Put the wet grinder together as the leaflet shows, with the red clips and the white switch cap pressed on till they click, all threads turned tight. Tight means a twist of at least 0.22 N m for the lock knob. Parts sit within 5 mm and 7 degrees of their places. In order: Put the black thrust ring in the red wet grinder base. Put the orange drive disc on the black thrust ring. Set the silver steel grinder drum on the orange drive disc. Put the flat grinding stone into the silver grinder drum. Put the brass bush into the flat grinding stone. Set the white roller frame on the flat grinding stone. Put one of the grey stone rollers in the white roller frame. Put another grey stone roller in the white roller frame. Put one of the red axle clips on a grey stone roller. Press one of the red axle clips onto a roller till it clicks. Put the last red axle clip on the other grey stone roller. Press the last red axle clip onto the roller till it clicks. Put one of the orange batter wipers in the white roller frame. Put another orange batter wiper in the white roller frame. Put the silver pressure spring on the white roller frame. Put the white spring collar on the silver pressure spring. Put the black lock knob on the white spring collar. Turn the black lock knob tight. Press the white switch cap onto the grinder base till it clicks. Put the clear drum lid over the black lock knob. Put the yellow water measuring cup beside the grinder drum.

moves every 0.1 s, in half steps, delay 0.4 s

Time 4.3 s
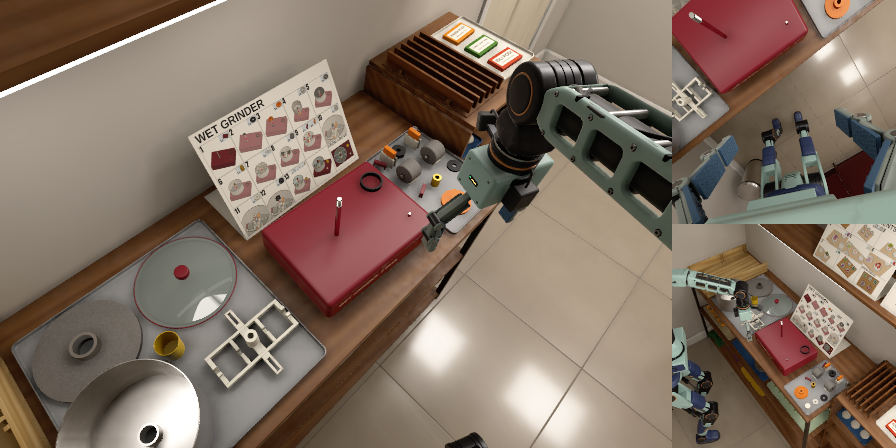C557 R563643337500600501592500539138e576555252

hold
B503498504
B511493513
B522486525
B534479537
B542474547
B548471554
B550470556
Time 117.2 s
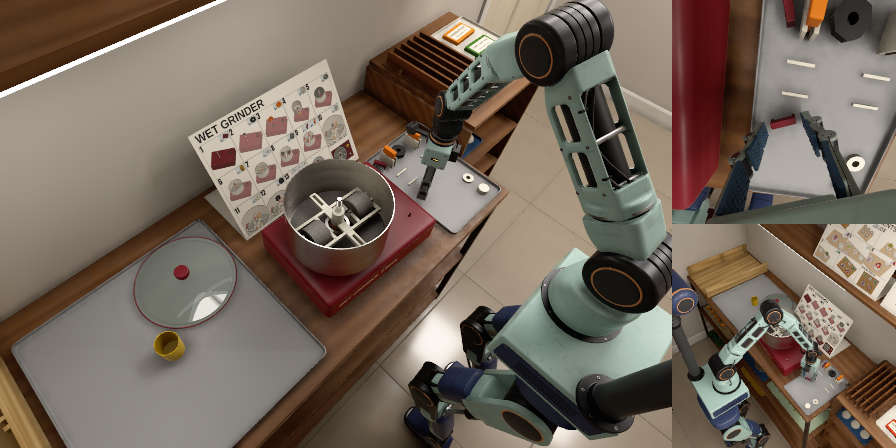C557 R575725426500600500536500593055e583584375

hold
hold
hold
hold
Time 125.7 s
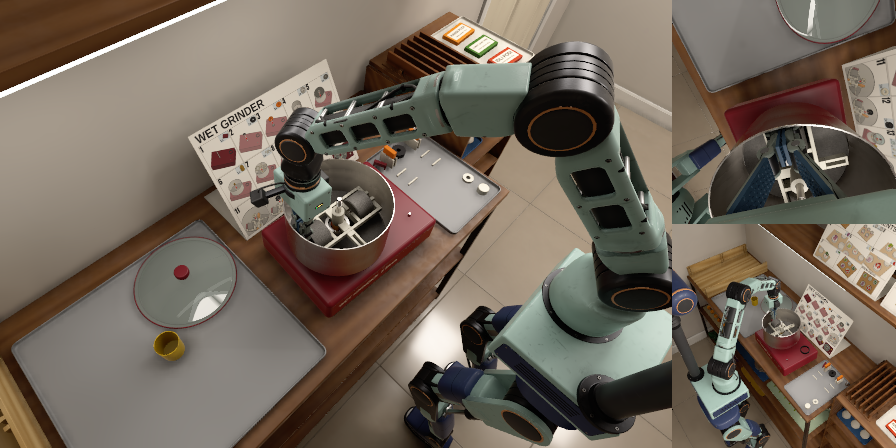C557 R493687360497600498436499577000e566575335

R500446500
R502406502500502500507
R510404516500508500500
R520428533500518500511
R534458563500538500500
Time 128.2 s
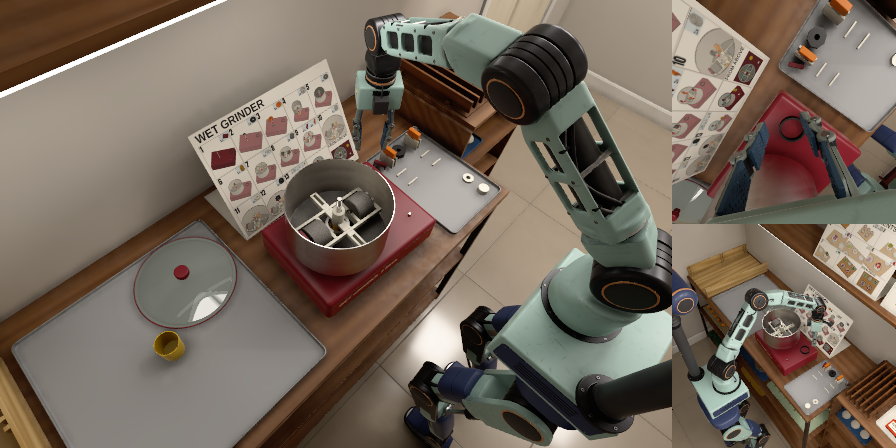C557 R533688430501600500600499499052e567582355

R518536531502516502500
R506514513
hold
R500500500
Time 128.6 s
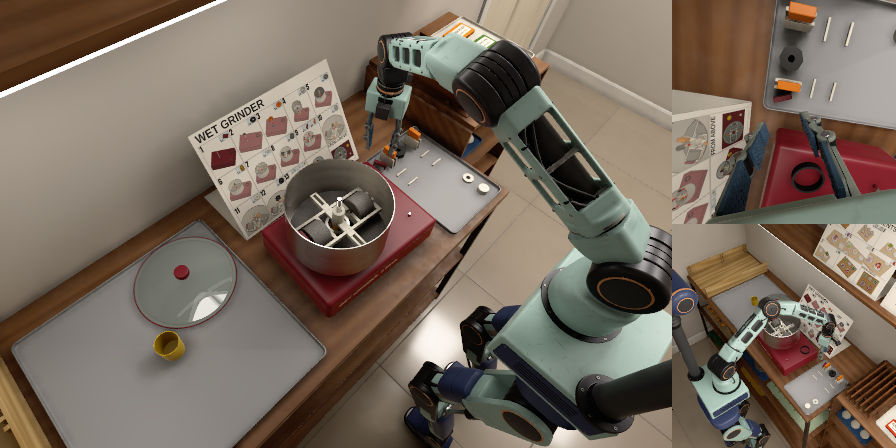C557 R542706445501600499592499462052e564597369

hold
R500502498500500500496
R501516496
R503532496500498500500
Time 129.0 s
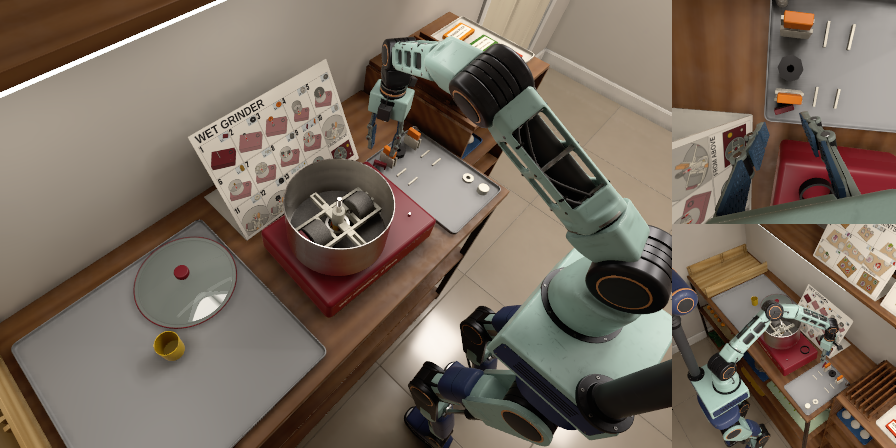C557 R544709448500600500591500458052e564601372

R502552498
R500564498
R500554500
R500536500
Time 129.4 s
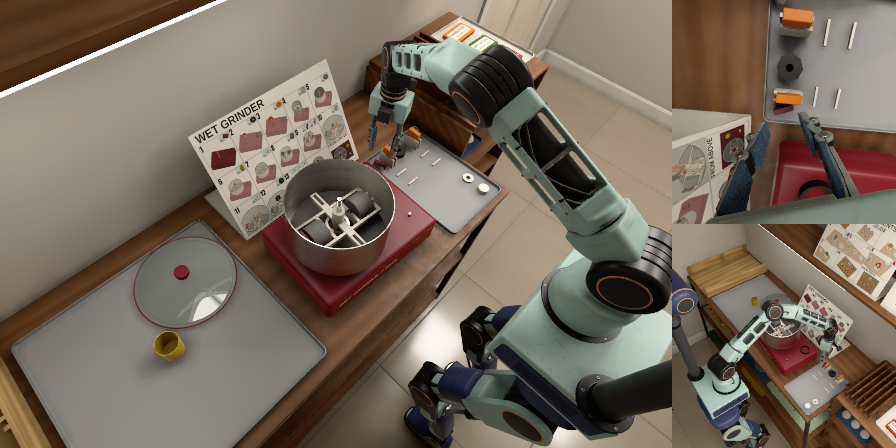C557 R544712447500600500591500458048e564601372

R500518500
hold
hold
hold
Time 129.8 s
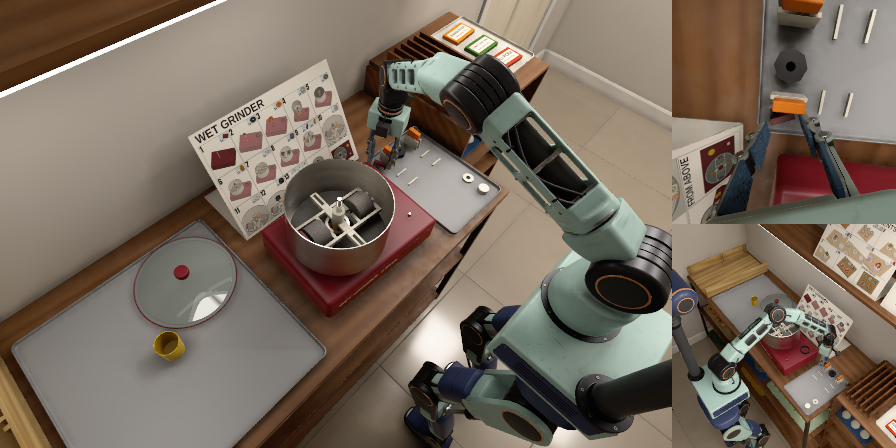C557 R544723447500600500591500458048e563607375

R500500500500500500478
hold
hold
hold
hold
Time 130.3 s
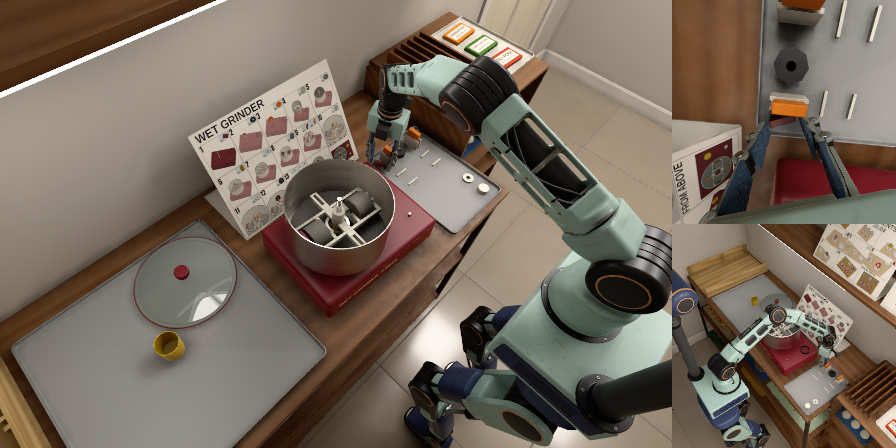C557 R544725447500600500591500458048e563608376

hold
hold
hold
R500486500e495494491
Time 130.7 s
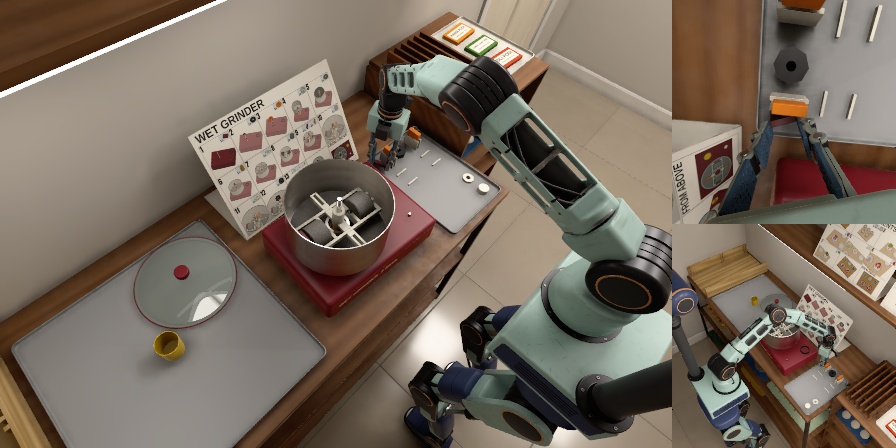C557 R544725447500600500591500458038e563608376

R500468500
R498438500
R500414498
R496400483
R491396466500504498500
R482404443500510498500
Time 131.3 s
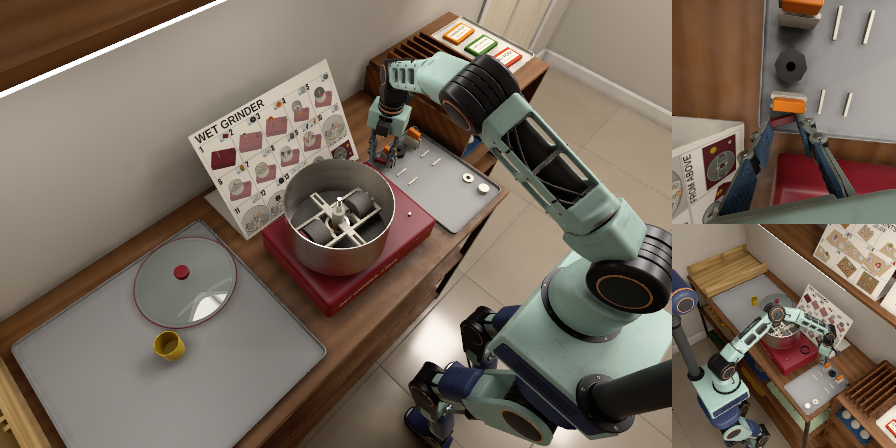C557 R544720447500600500591500458038e562606374

R478414424498516498500
R476422414498520500500
R476424414498520500500e507448418
R476422414498522498500
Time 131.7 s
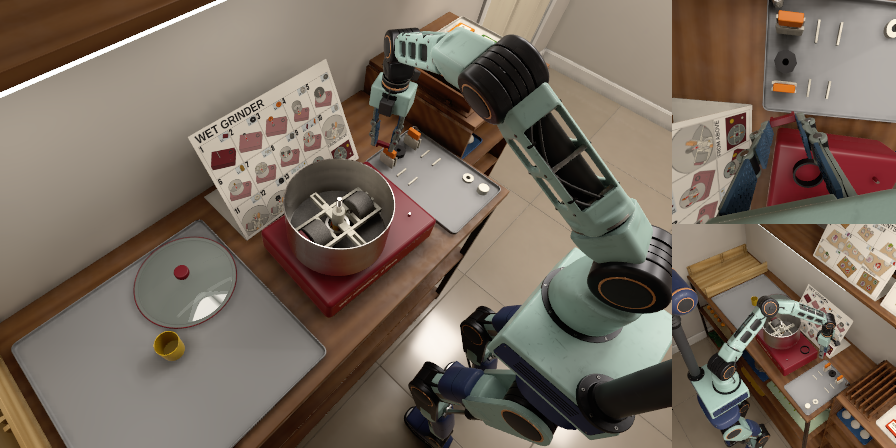C557 R543698442500600501590501456038e565594367

R476422414498524498500
R476424414498524498500
R474430412498524498500
R473450405498522498500
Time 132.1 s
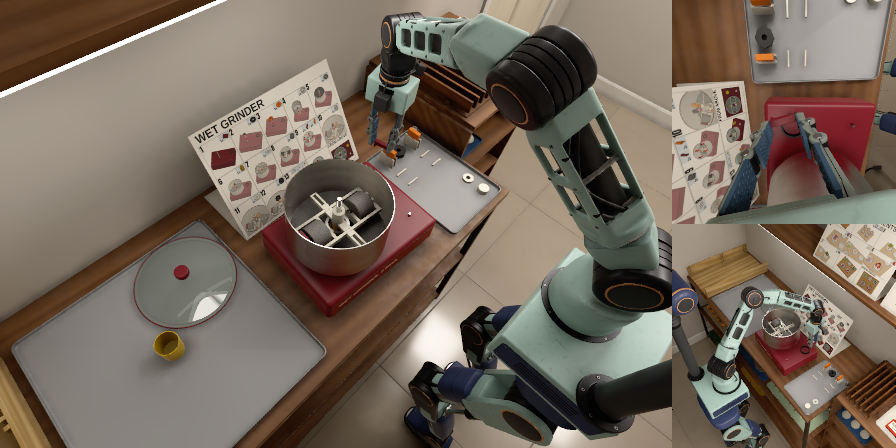C557 R538681424499600501583501444038e567580350

R473478405498520500500
R478512424498514500500
R485540449500508500500
R491568475500504500500
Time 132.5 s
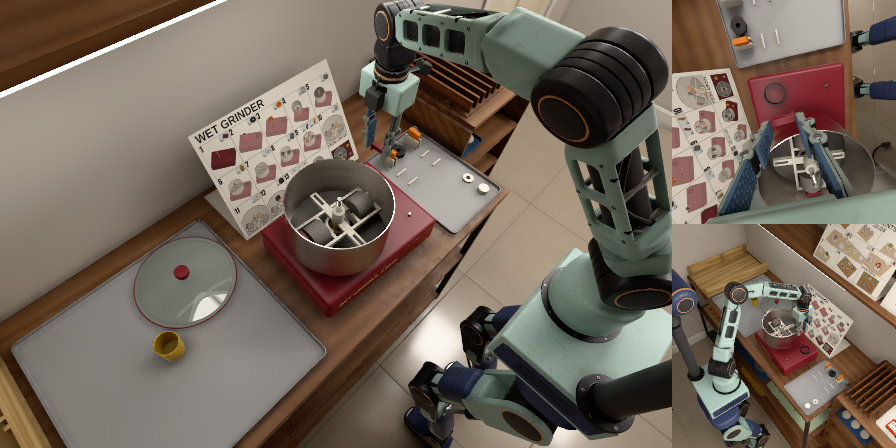C557 R532665405500600501571501430038e572570333

R497580492
R500566500
R502542500500500500500
R502518500
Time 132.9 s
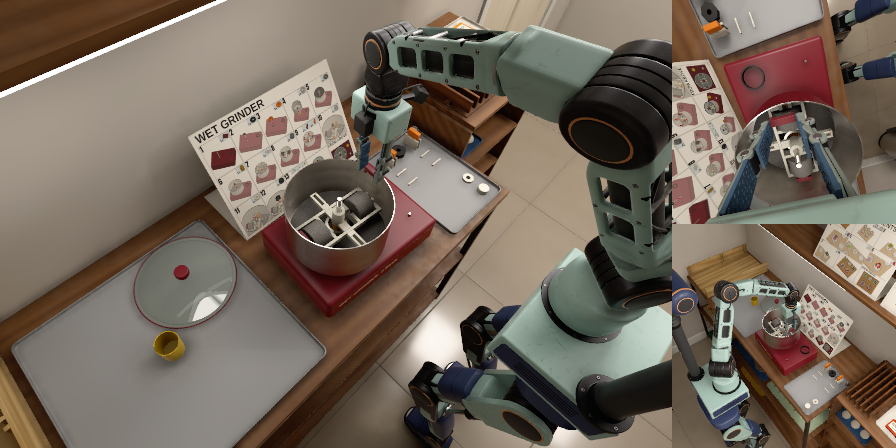C557 R528670390500600500565500424038e575567324

hold
hold
hold
R502506498
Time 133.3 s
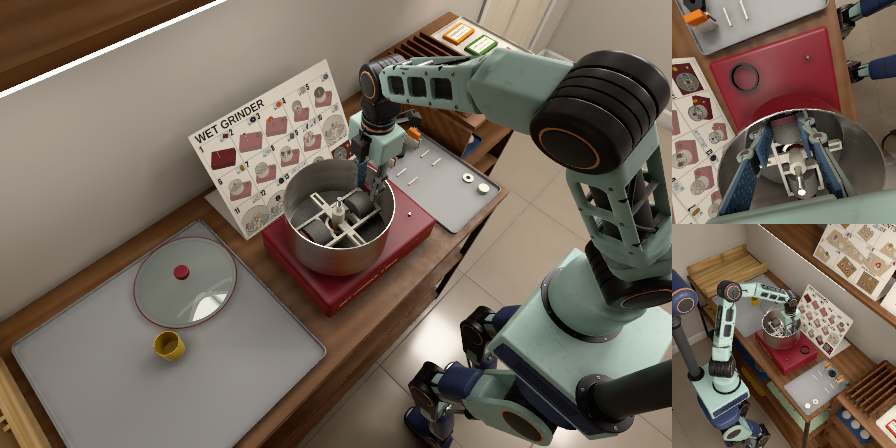C557 R528682390500600500565500424038e570571325

R502514498
R502518500
R502516502
hold
hold
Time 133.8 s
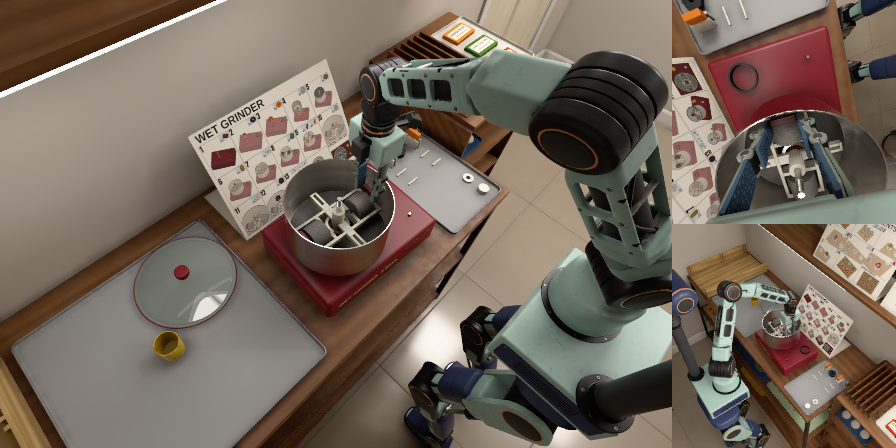C557 R528683390500600500565500424038e570571325

hold
R500500500500502500510
R500500500500502500509
R500500500500500500500
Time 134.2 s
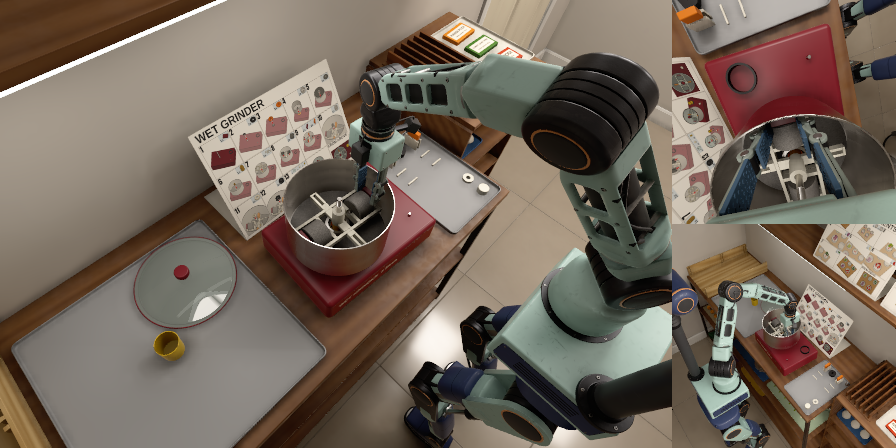C557 R529686390500600500565500424038e568572326

hold
hold
hold
R500494500
R500488500500500500485e501498494
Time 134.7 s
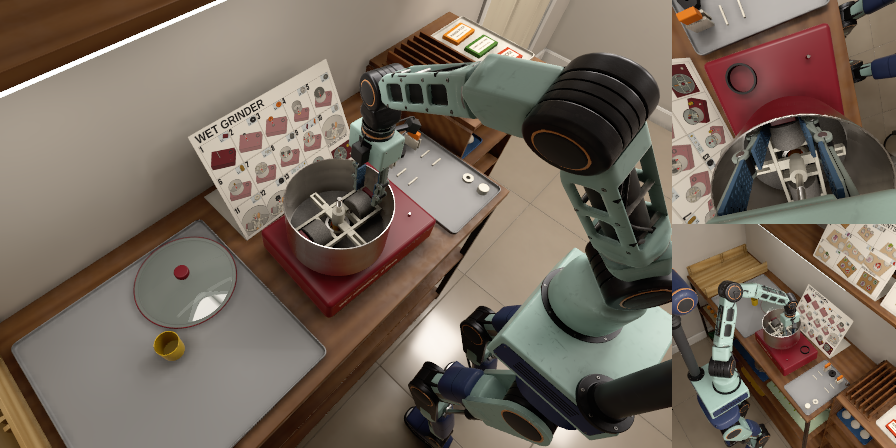C557 R529686390500600500564500423047e569572326

R502490502e499500494
R505496505500500498468
R507498507503500496500
R509498507503500496474
R507498505502500498500
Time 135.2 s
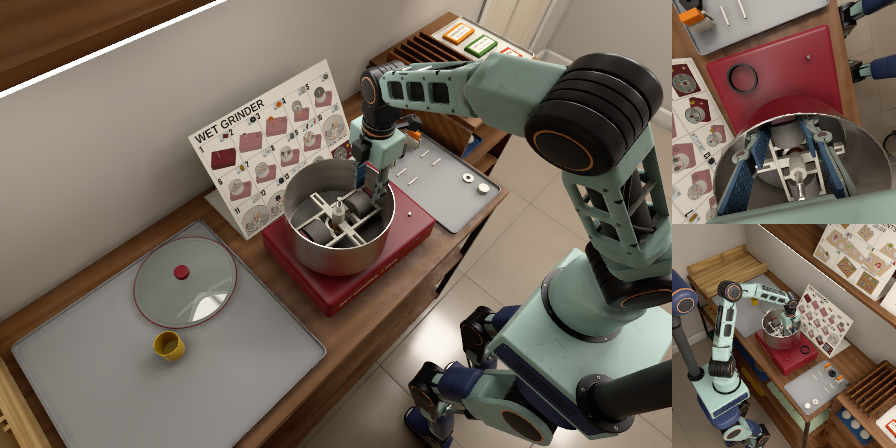C557 R529684390500600500564500423043e569572325

R507500507502500498500
R503508505
R502516500
R500518500
